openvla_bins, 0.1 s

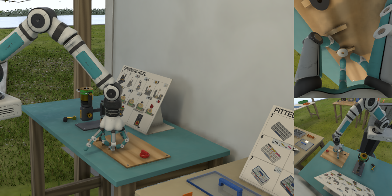R -153 215 1671, -5 96 26, 73 21 -65, 37, tips 0 -27 132, 111 -36 131, 16 22 133, -16 21 133, -113 -36 129. Camera 655, 4 -96 -26

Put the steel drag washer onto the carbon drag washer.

128 128 128 128 128 128 56 128 129 128 128 128 128 127 126 128 129 127 128 128 128 128
